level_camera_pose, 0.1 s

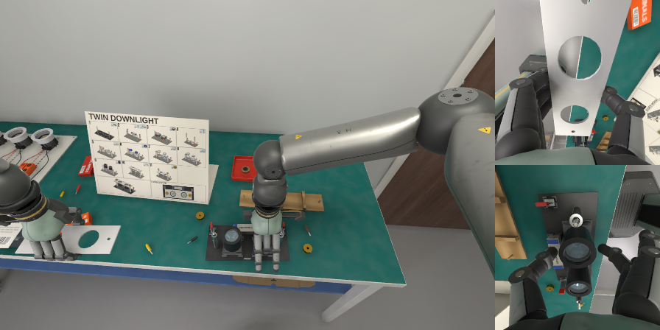R 48 643 304, 0 100 0, 5 0 -100, 64, tips 0 -42 145, 23 93 137, 0 40 147, -23 94 137. L -436 569 254, 0 100 -1, 0 1 100, 48, tips 0 37 144, 23 -28 146, 0 -28 146, -23 -29 146. Base. Head 0 48. Camera 1532, 0 74 67, 100 0 0
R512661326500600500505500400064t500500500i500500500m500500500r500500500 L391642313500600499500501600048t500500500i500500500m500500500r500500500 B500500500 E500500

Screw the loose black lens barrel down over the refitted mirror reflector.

R512661326500600500547500412065t500499500i500509493m500501500r500507494 L391642313500600499500501600033t500490499i500506499m500506499r500506499
